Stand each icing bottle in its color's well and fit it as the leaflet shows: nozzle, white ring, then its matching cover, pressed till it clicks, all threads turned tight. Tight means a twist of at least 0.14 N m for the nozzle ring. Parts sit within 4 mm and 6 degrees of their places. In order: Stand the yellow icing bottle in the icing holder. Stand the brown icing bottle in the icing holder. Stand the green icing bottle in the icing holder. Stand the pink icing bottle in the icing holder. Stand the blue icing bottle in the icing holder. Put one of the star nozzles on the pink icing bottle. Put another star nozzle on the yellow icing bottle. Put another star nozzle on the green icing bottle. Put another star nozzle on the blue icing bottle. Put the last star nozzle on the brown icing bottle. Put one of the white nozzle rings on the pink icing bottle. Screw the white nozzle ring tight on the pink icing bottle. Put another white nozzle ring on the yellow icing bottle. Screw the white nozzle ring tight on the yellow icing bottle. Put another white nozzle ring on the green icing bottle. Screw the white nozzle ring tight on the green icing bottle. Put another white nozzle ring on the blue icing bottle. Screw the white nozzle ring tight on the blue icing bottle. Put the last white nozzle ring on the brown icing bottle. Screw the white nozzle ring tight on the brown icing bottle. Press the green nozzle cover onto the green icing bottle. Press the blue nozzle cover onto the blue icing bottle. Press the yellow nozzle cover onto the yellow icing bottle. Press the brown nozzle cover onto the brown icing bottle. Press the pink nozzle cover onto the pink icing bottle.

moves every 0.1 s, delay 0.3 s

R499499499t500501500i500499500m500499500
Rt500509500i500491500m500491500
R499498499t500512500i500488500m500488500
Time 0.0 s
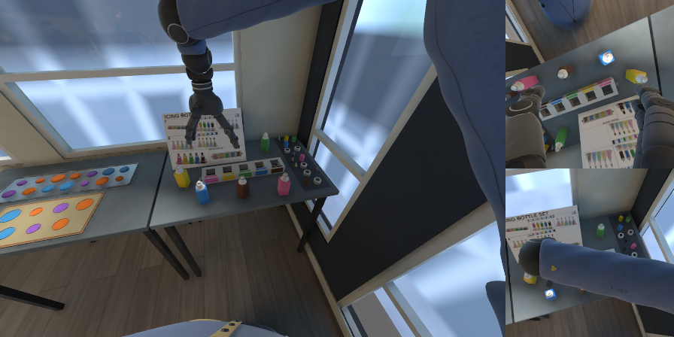C542 R460589384499600500403499523152t500408677i515590678m485590678e556481334

Rt500511499i500489499m500489499
R500498499t500508499i500490499m500490499
Rt500507500i500489500m500489500
Rt500506500i500488500m500488500
R499499499t500506500i500488500m500488500
Rt500507500i500488500m500488500
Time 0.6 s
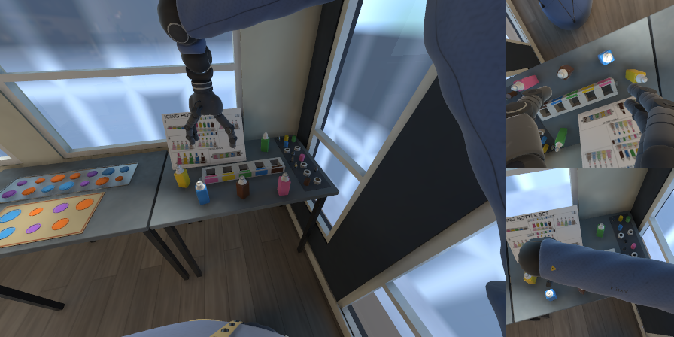C542 R460589384499600500403499523127t500423676i515573678m485573678e556481334

Rt500508500i500488500m500488500
R498498498t500508500i500488500m500488500
Rt500509500i500488500m500488500
Rt500509500i500488500m500488500
Rt500510500i500495500m500495500
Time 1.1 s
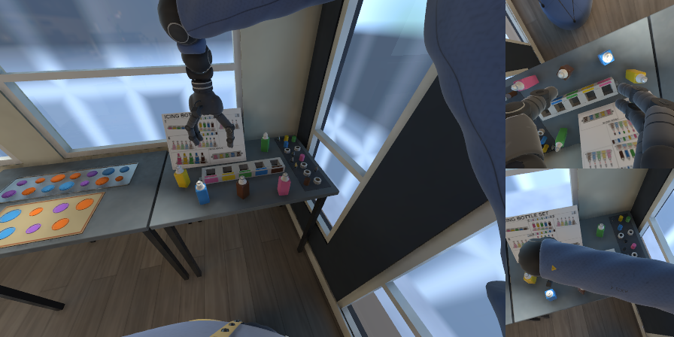C542 R460589384499600500403499523102t500433677i515557678m485557678e556481334

Rt500510500i500495500m500495500
Rt500510500
R499495499t500503500i500497500m500497500e499497501
R499487499t500515498i500487498m500487498e499490501
R499479499t500505500i500499500m500499500e500483501
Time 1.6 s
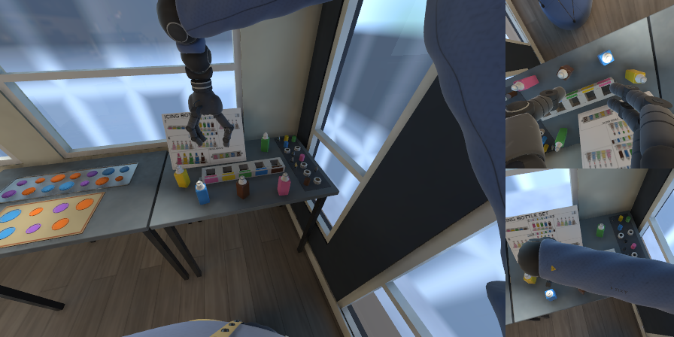C542 R459588384499600500403499523074t500447677i515544678m485544678e555480334

R500475498t500504500i500499500m500499500e500479500
R500474499t500498501i500506501m500506501e500479500
R499476499e499481501
R499478499t500499500e499481501
R499479499e499481501
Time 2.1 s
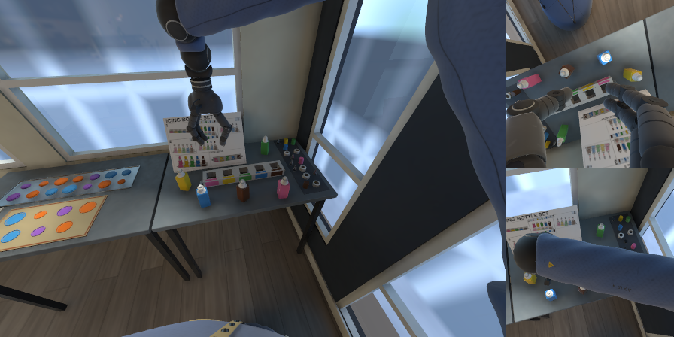C542 R460587384499600500403499523057t500458676i515538678m485538678e555480333

R499480499e499482502
R499480498e500482502
R500482498e500483503
R500488499e500488503
hold
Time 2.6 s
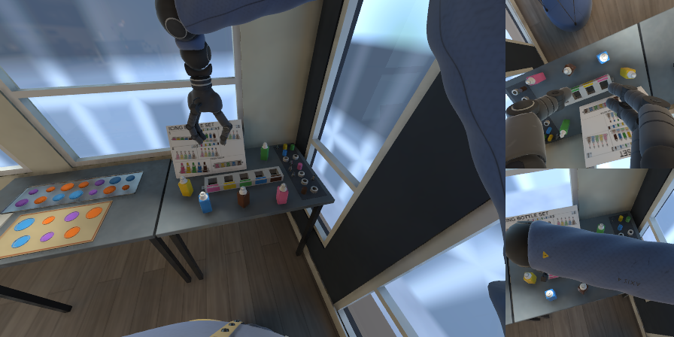C542 R459587384499600500403499523061t500457677i515541678m485541678e555478333

hold
hold
hold
hold
B500502500
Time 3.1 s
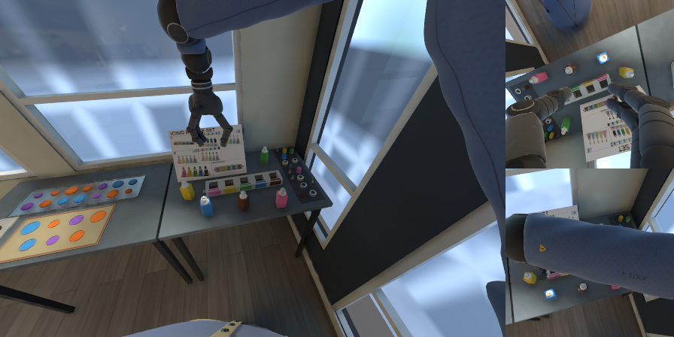C542 R460589384499600500403499523062t500457677i515541678m485541678e555480333

B500508502
B500517506
B501527509
B501537512
B500545515
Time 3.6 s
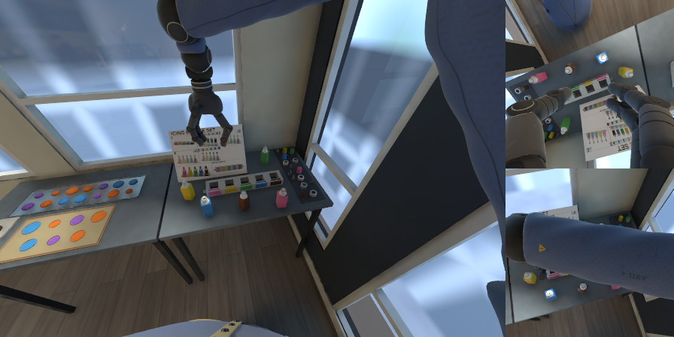C542 R459588384499600500403499523062t500457677i515541678m485541678e554480334

B500552517
B501558519
B500563520
B500565521
B500566522
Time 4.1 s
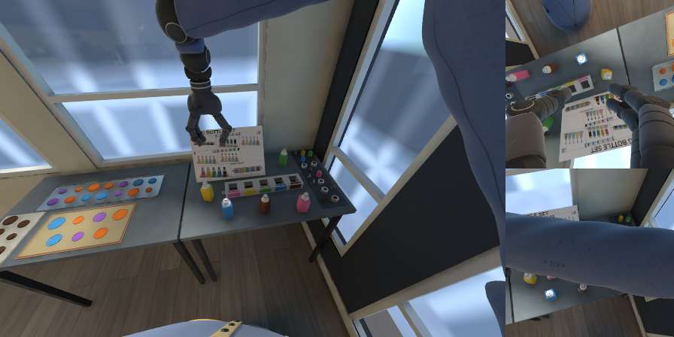C542 R459588384499600500403499523062t500457677i515541678m485541678e554480333

B501565521
B501563520
B500558519
B500553518
B500546515
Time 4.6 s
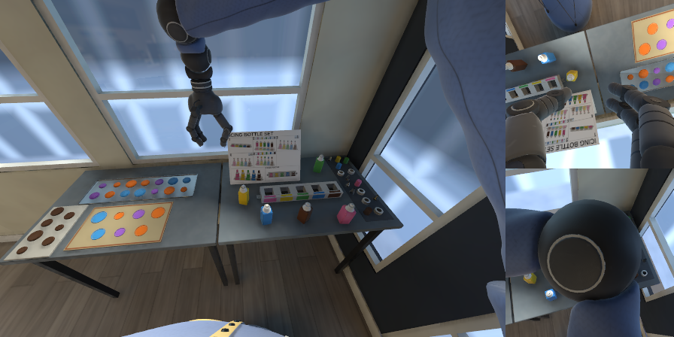C542 R460588384499600500403499523062t500457677i515541678m485541678e556480333

B500537512
B501528509
B501518506
hold
hold
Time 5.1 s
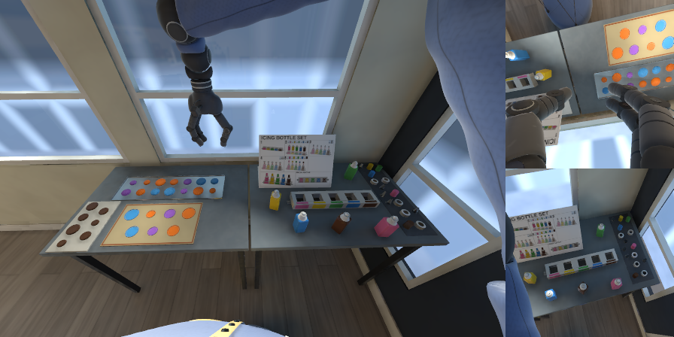C542 R460588384500600500403500523062t500457677i515541678m485541678e557480333

hold
hold
hold
R508503499
R521507498500501500500
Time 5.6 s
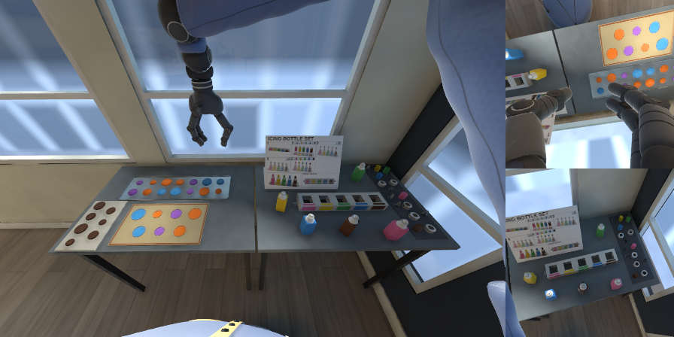C542 R460588384499600500403499523062t500457677i515541678m485541678e555480334

R533513497
R540520495500501500500e535510503
R543526495500502500500e538512503
R543528495e539515503
R543528496500502499500e538516503
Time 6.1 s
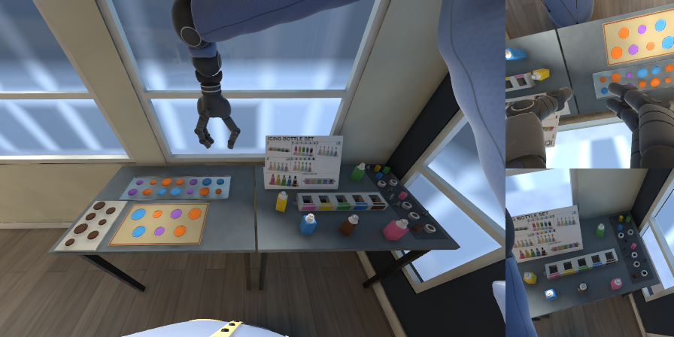C542 R470593383499600500403499524062t500457677i515541678m485541678e569483334

R543530496500502499500e537517502
R542530495500502499500e536518501
R542530495e536518499
R542531496500502500500e535520499
R541532496e534519498
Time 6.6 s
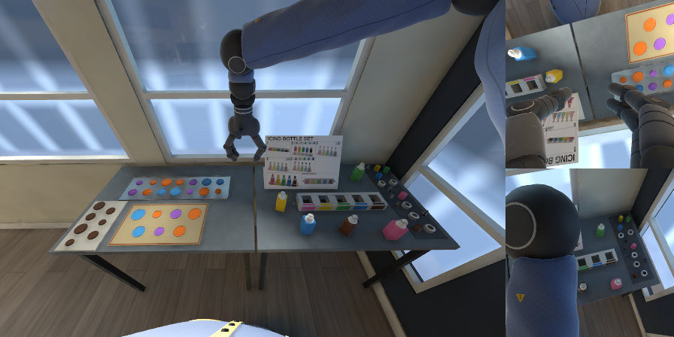C542 R495610381499600500404499527062t500457677i515541678m485541678e590491335

R540533496500502499500
R539533496500502499500
R537533496
R533531496500501500500e525519496
R524526497500502499500
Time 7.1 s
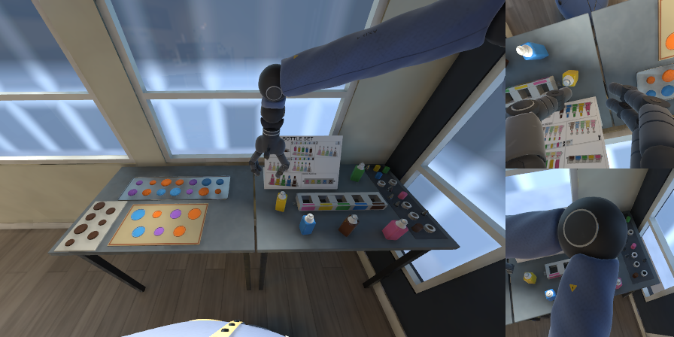C542 R518628379500600500405500531062t500457677i515541678m485541678e608502333

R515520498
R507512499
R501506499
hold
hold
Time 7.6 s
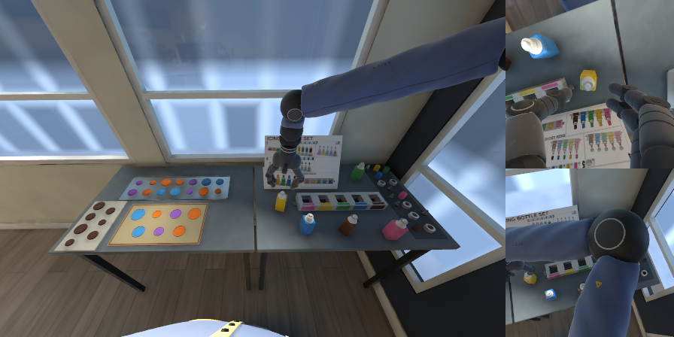C542 R532643378500600500406500533062t500457677i515541678m485541678e617509332

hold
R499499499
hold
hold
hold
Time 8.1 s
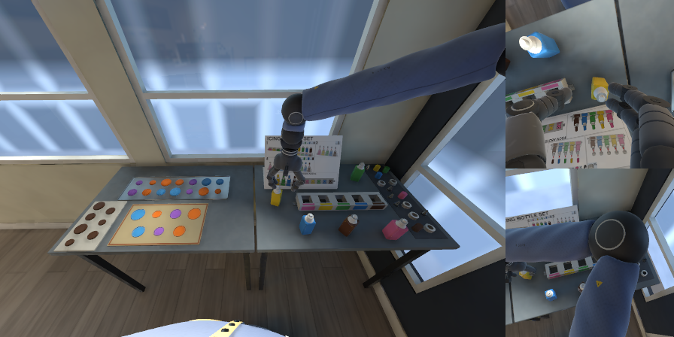C542 R532644378500600500406500533062t500457677i515541678m485541678e617510332

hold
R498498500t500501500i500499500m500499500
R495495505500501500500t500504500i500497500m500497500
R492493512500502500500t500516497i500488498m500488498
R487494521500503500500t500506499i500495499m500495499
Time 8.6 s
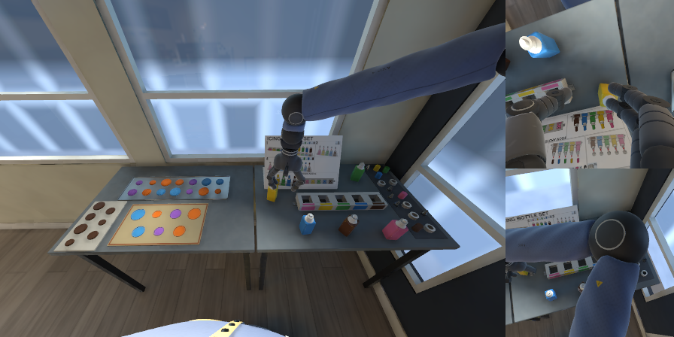C542 R532644378500600500406500533062t500457677i515541678m485541678e617510332

R483498527500504500500t500498500i500501500m500501500
R485501524500503500500e482506511
R490503516501502500500e487505508
R494502507501502500500e494505505
R497502502e498505503
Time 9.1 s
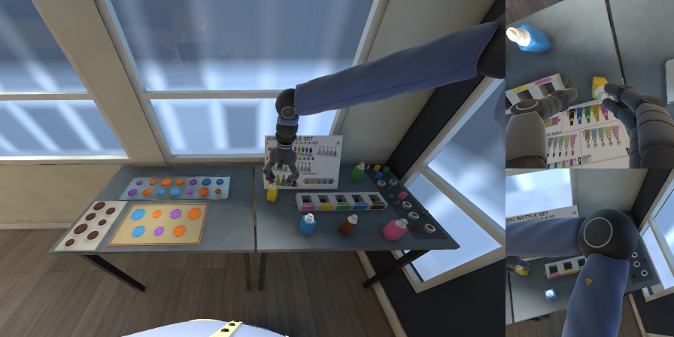C542 R527643388500600499407500537050t500463676i515536677m485536677e609511337

hold
hold
hold
hold
hold
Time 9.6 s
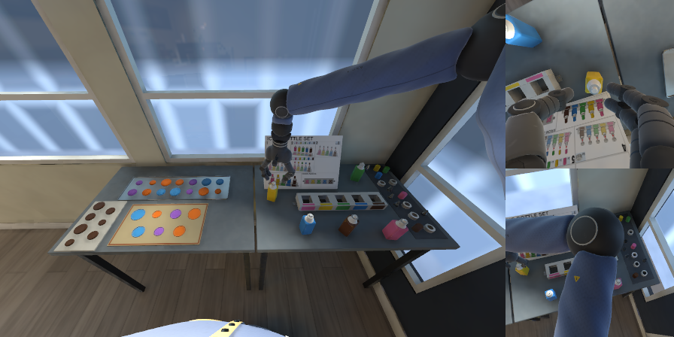C542 R525644392500600500408500539055t500461676i515538678m485538678e607512338

hold
R498498500
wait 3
R496515504500499500500
R493530509
R494538507500499500500e490527513
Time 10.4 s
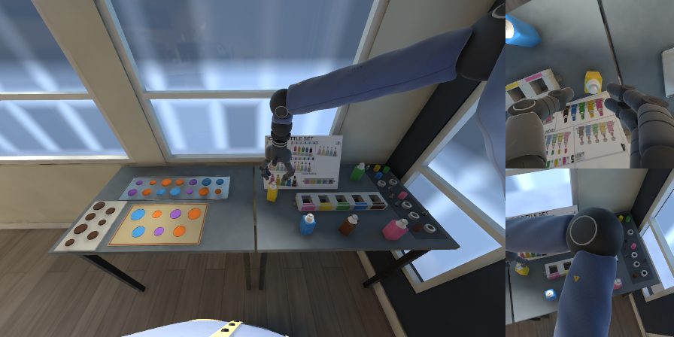C542 R525644392500600500408500539055t500461676i515538678m485538678e607512338

R497536502e494524510
R500528499e498521507
R500520498e499517505
R499512498
R499506499
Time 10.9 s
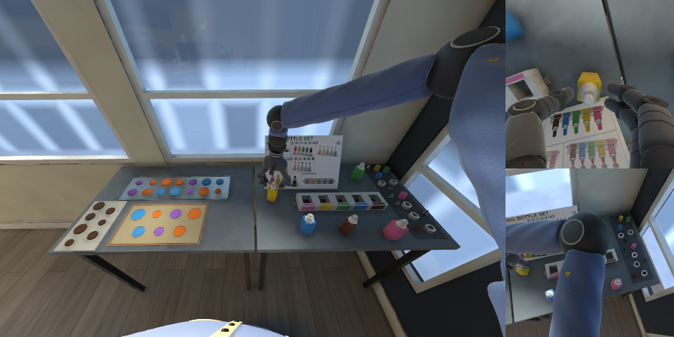C542 R523661394500600499408500538055t500461676i515538678m485538678e603522343

R499502500
hold
hold
hold
Rt500504500i500496500m500496500
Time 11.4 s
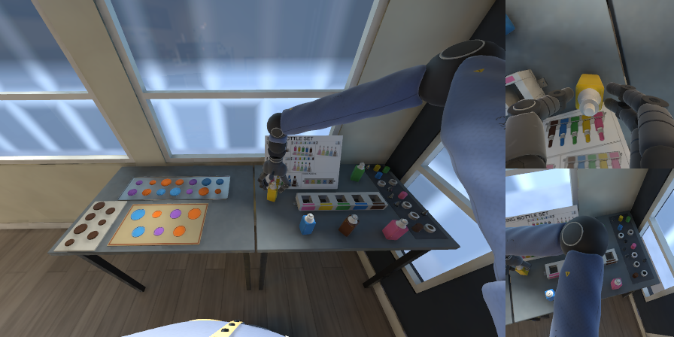C542 R523667395500600500408500538055t500461676i515538678m485538678e603527345

hold
Rt500504500i500496500m500496500
Rt500504500i500496500m500496500
Rt500504500i500496500m500496500
Rt500500501i500501500m500501500
Rt500503500i500498500m500498500
Rt500508498i500495499m500495499
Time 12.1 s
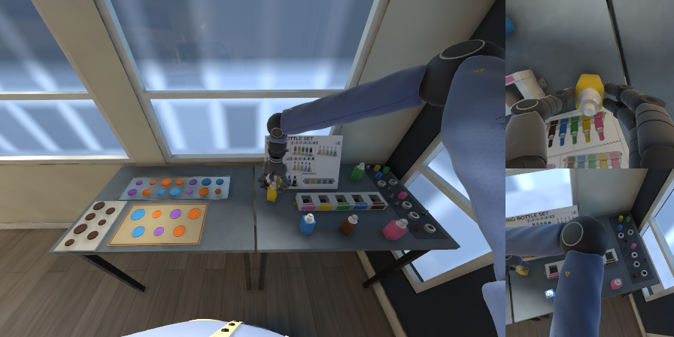C542 R523666395500600500408500538045t500465676i515533678m485533678e603527345

Rt500512496i500491498m500491498
hold
R500495499500502500500t500512497i500490498m500490498
R501489498500504500500
R508483498500508500500
R517478497500513499500
R528476495500518499500e528490485
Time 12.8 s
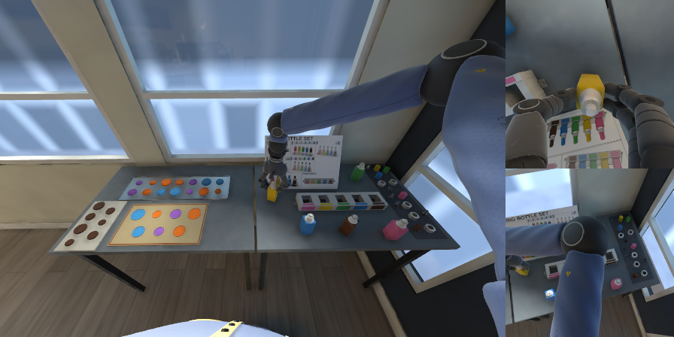C542 R524665394500600500409500541040t500468676i515531678m485531678e604526344

R539477493500521500500e535492481
R545481492500523500500e540495478
R547485492500524500500e539498477
R548489492500523499500e537501477
R548490492500523499500e536502476
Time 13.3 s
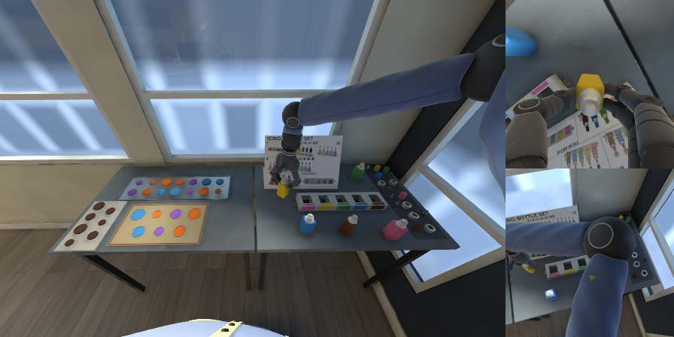C542 R541654392500600500428500570040t500468676i515531678m485531678e620521334

R548491492500524500500e536502474
R548493492500524500500
R547496492500523499500
R545498492500521499500e529507476
R539499493499518499500e523506480
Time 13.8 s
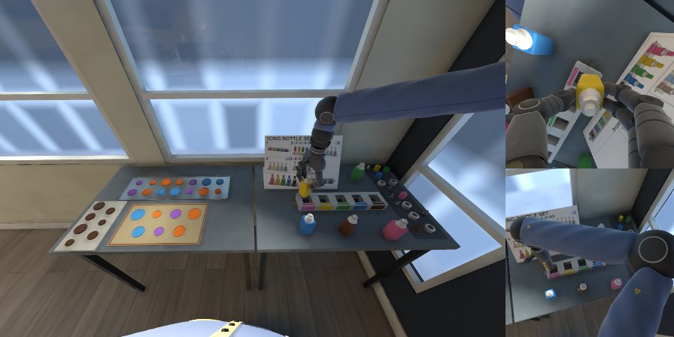C542 R565650388499600500462499593040t500468676i515531678m485531678e637520323

R528501494500514500500e517507485
R517502496500510500500
R508502498500505499500
R502501499500502499500
hold
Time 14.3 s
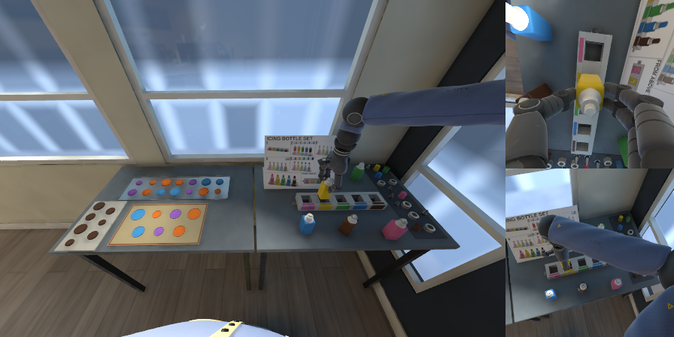C542 R587651384499600500497500600040t500468676i515531678m485531678e653524309

hold
hold
R499503501500501500500
R499510502500503500500
R499513501
R499514500
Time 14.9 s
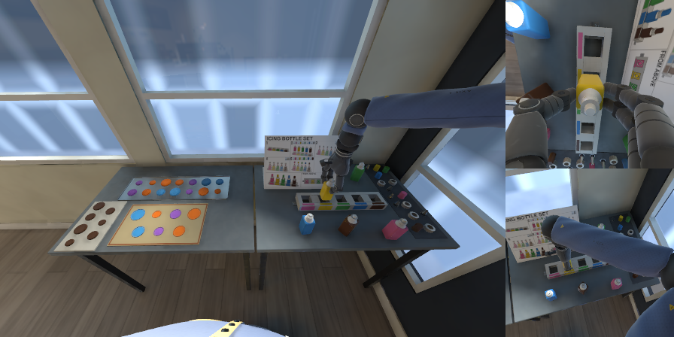C542 R588652384500600500499500600040t500468676i515531678m485531678e653525309

R499517499e500511504
R499519499e499512505
R499516499e499510504
R499510498e500508502
R499503499
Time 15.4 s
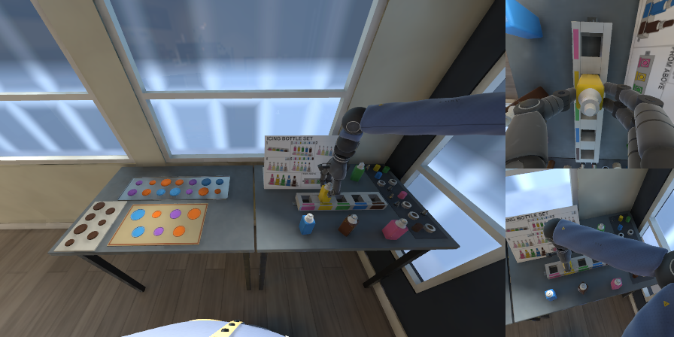C542 R588660385500600500502500600040t500468676i515531678m485531678e653530311

hold
hold
R499500499t500506499i500495499m500495499
Rt500501500i500499500m500499500
Rt500499500i500502500m500502500
